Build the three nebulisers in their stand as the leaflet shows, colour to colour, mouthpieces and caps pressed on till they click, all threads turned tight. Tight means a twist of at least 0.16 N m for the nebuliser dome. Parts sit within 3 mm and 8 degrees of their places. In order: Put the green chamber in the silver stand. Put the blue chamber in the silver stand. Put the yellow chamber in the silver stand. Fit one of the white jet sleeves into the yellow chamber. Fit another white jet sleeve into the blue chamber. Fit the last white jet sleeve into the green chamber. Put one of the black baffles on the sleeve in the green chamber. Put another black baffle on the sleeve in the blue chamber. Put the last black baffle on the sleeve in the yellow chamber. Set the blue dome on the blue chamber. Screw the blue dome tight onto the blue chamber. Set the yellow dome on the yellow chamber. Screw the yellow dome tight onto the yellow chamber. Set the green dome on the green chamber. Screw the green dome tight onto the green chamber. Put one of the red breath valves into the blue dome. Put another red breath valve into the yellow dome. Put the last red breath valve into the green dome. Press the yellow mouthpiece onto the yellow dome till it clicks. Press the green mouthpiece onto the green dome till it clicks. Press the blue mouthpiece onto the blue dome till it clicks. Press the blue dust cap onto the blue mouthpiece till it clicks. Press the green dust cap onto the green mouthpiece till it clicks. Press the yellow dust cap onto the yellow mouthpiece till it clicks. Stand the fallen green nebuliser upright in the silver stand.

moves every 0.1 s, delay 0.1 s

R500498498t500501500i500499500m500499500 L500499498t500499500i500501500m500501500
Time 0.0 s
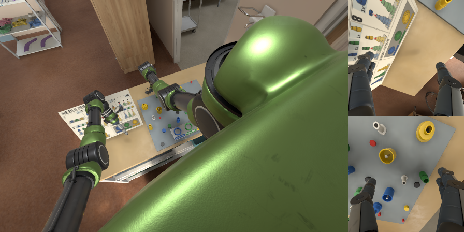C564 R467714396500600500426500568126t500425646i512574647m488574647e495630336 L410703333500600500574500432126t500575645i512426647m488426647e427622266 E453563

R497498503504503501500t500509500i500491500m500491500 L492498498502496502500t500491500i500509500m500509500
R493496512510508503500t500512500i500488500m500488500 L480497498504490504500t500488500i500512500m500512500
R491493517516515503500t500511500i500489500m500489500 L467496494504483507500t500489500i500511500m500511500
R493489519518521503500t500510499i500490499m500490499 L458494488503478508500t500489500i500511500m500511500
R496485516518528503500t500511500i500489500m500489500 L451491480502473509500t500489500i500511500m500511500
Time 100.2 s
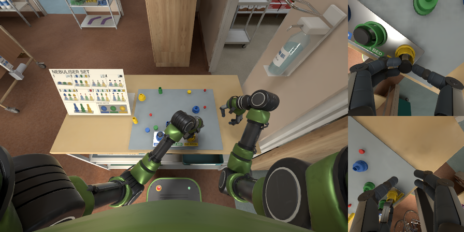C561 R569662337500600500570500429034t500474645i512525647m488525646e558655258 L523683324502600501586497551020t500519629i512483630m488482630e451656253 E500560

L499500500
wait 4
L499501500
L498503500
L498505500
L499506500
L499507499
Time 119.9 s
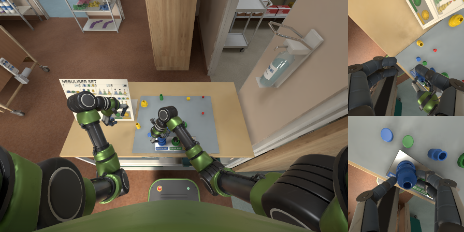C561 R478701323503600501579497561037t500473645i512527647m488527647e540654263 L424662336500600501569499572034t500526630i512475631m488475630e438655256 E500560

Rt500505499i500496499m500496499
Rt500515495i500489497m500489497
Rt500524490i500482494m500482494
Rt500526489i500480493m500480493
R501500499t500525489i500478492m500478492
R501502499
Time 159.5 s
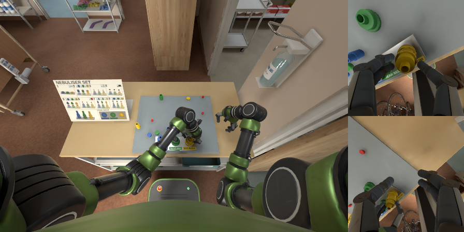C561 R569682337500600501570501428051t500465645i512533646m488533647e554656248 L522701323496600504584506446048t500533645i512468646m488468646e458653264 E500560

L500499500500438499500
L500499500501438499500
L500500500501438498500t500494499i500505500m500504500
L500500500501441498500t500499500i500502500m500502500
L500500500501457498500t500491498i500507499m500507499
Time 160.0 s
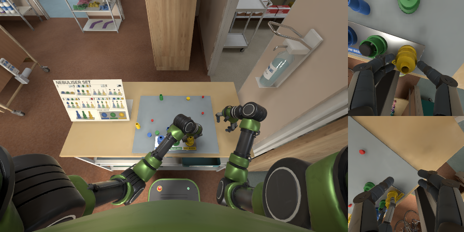C561 R569682337500600501570501428051t500465645i512533646m488533647e554656248 L522702324494600500596505528044t500531645i512470646m488469646e452655255 E500560

Lt500502500i500499500m500500501
Lt500502501
Lt500498502i500503501m500502501
Lt500497501m500505500
Lt500495500m500506500
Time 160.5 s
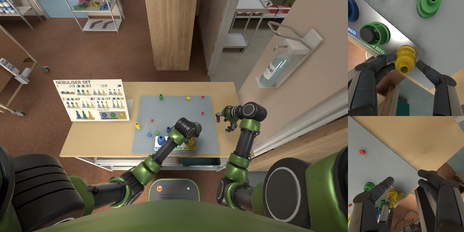C561 R569682337500600501570501428051t500465645i512533646m488533647e554656248 L523702324496600499584504555040t500529646i512472647m488471647e451656253 E500560

Lt500495500i500505500m500506500
Lt500494498i500504499m500504499
Lt500484494i500511496m500511496
Lt500475489i500519493m500519493
Lt500477490
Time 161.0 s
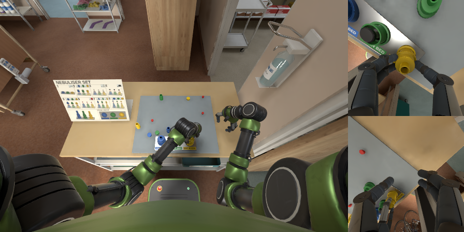C561 R569682337500600501570501428051t500465645i512533646m488533647e554656248 L523702324496600499584504555033t500524645i512475647m488474647e451656253 E500560

Lt500484495i500516495m500517495
hold
hold
L500502499t500485495
L500505499500503500500
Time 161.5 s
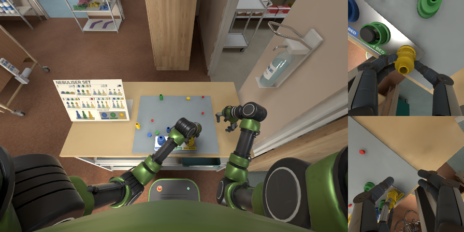C561 R569682337500600501570501428051t500465645i512533646m488533647e554656248 L523702324496600499584504555032t500523644i512474647m488473647e451656253 E500560

L500505498500519500500
L499505498500537500500t500482494i500518494m500519494
L499505497500551500500t500480493i500520493m500521493
L499505497500559500500t500477491i500522492m500523492
L499505497500562500500
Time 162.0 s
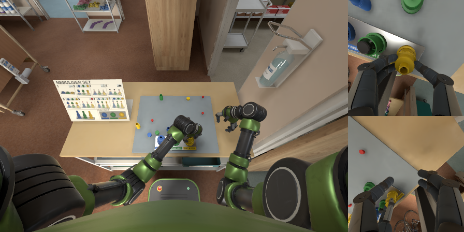C561 R569682337500600501570501428051t500465645i512533646m488533647e554656249 L523702324495600501598505520032t500523644i512475647m488474647e452655255 E500560

L499505496499563500500
L498504496499563500500
L498504496499563500500
L497504497499563500500
L497504497498560500500t500483494i500517494m500518494
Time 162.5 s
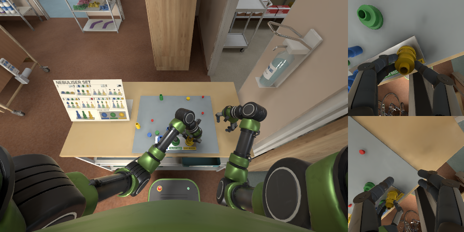C561 R569682337500600501570501428051t500465645i512533646m488533647e554656249 L523702324496600505580506440031t500523644i512475647m488474647e457653263 E500560

L497501497498545500500t500494499i500506499m500506499
L497498497t500501500i500499500m500499500
L497497498t500502500i500498500m500498500
Lt500503500i500496500m500496500
Lt500504500i500495500m500496500
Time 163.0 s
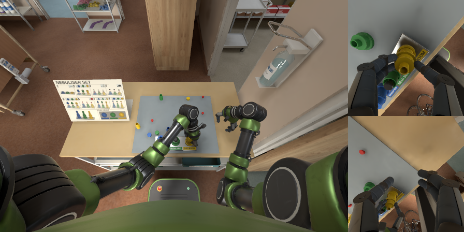C561 R569682337500600500570501428051t500465645i512533646m488533647e554656248 L522702323499600505543505410035t500525644i512473647m488472647e462651268 E500560

Lt500507501i500494500m500495500
Li500496500m500497500
Lt500505501
hold
L499500499500497500500
L500499499500481500500
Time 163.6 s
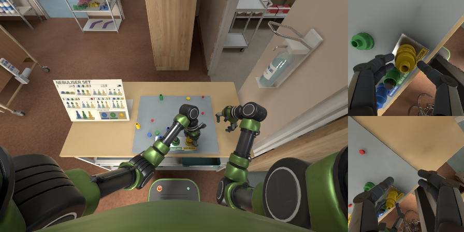C561 R569682337500600501570501428051t500465645i512533646m488533647e554656248 L522702323499600505543505410048t500533645i512468647m488467647e462651268 E500560

L500499499501463500500
L500499500501449500500
L500499500500442499500
L500499500500439499500
L500499500500438498500
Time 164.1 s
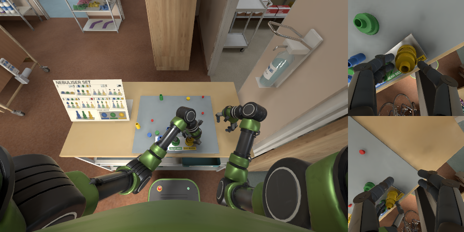C561 R569682337500600501570501428051t500465645i512533646m488533647e554656248 L523702323496600504579506439048t500533645i512468647m488467647e458653263 E500560

L500499500500438499500
L500499500500438499500t500499500i500501500m500501500
L500500500501438499500t500494499i500505499m500505499
L500500500501441498500t500499500i500501500m500501500
L500500500501457498500t500492499i500507499m500507499
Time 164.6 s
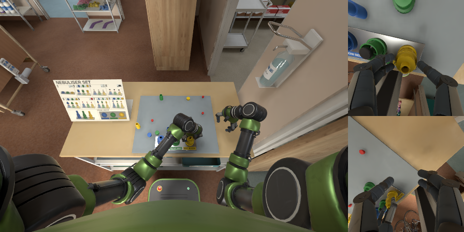C561 R569682337500600501570501428051t500465645i512533646m488533647e554656248 L522702324494600500598506520046t500532645i512469647m488468647e452655255 E500560

Lt500502500i500499500m500499500
Lm500499500
Lt500497500i500503500m500503500
Lt500496500
hold
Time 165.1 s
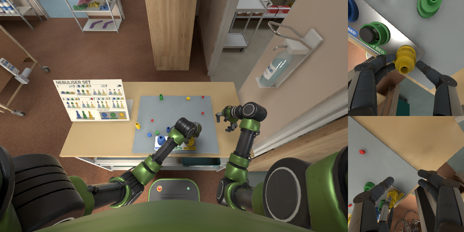C561 R569682337500600501570501428051t500465645i512533646m488533647e554656248 L523702324496600498584504555042t500530645i512471646m488471646e451656253 E500560

Lt500497500i500504500m500505500
Lt500501500i500504500m500499500
Lt500496499m500503499
Lt500486495i500510497m500511497
Lt500477492i500516495m500517495
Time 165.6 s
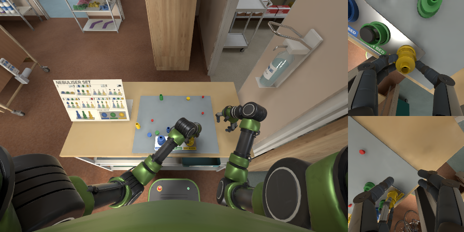C561 R569682337500600501570501428051t500465645i512533646m488533647e554656248 L523702324496600498584504555035t500527645i512476646m488474646e451656253 E500560

Lt500483494i500513496m500514496
Lt500483495i500514496m500514496
Lt500484495
Lm500515496
Lt500483494i500515495
hold
Lt500482494m500516495
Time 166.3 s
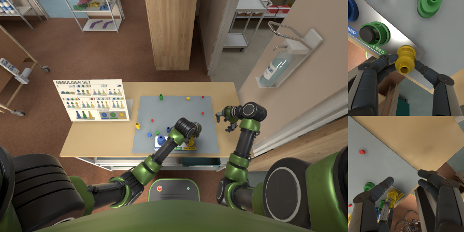C561 R569682337500600501570501428051t500465645i512533646m488533647e554656248 L523702324496600498584504555031t500524644i512476646m488475646e451656253 E500560

L500500499t500478492i500519494m500519494
L500504499t500470486i500525490m500526490
L499509499t500469485i500526490m500527490
L499512499t500467483i500529488m500529488
L499515499500503500500t500464481i500531487m500532487
L499515498500519500500t500464480
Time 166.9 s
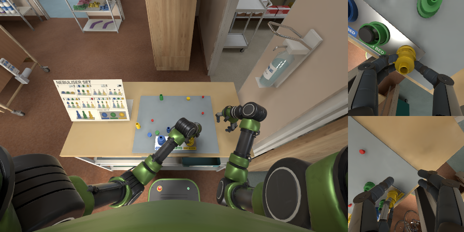C561 R569682338500600501570501428051t500465645i512533646m488533647e555657249 L523703325496600499584504554030t500523643i512476646m488475646e452656254 E500560

L499515498500537500500
L499515497500551500500
L499515497500559500500
L498515496500562499500
L498515496500563499500
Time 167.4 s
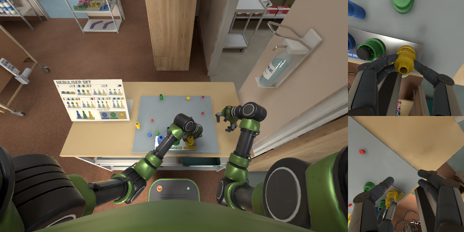C561 R569682338500600501570501428051t500465645i512533646m488533647e554657249 L523703325494600502600506503029t500522643i512476646m488475646e453655257 E500560

L497515496499563499500
L497515497499563499500
L496514497498564500500
L496514497498561500500
L496514497498545500500
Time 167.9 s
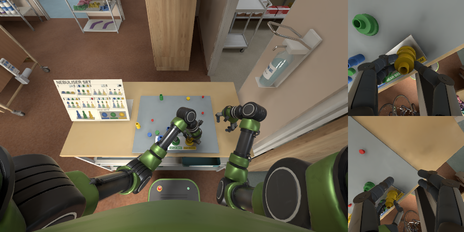C561 R569682338500600501570501428051t500465645i512533646m488533647e554657249 L523703324497600506568507427029t500522643i512476646m488475645e459653266 E500560

hold
L500500501500500500500
L500500501
hold
hold
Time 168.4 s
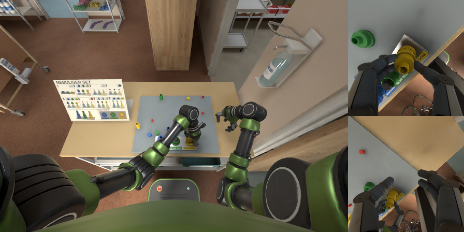C561 R569681338500600501570501428051t500465645i512533646m488533647e554656249 L523702324498600507551507414029t500522643i512476646m488475646e462651268 E500560

hold
L499499499
R499500499
hold
hold
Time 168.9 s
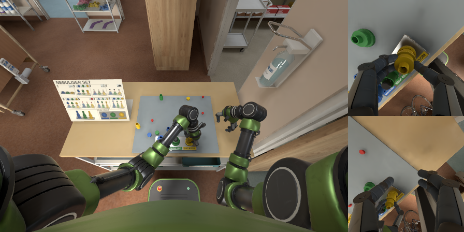C561 R569681337500600501570501428051t500465645i512533646m488533647e554656248 L523702323498600506552507415029t500522643i512476646m488475646e461651267 E500560

hold
Lt500480492i500519494m500519494
Lt500498500i500502500m500502500
Lt500501500i500499500m500499500
Lt500502500i500497500m500497500
Lt500503500i500497500m500497500
Li500497500m500497500
